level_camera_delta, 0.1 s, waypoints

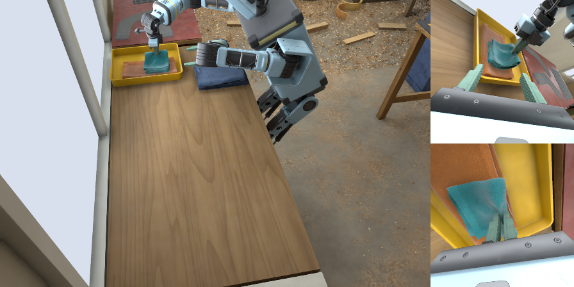R -326 1101 1647, 0 98 20, -4 -20 98, 8. L -144 1059 1535, -88 37 31, 13 -46 88, 77. Base. Camera 1198, 0 75 66, 100 0 0

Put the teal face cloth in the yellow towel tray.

R500506507500500500497 L500500500 B500500500
